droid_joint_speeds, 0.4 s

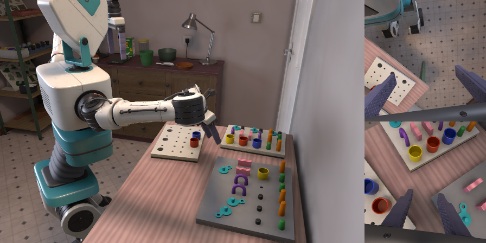R joints 112 56 -118 116 -108 64 67, 525 -258 911, 45 -1 -89, -4 -100 -1, 54. L joints 159 43 -114 101 143 -107 56, 309 209 1213, 0 0 -100, 0 100 0, 128. Torso joints 321. Camera -212 -1112 1555, 50 74 -45, 83 -56 0

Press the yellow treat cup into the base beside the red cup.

[-0.01, 0.38, -0.04, -0.38, 0.15, -0.13, -0.68, 0.58, 0.00, 0.00, 0.00, 0.00, 0.00, 0.00, 0.00, 0.00, 0.000]
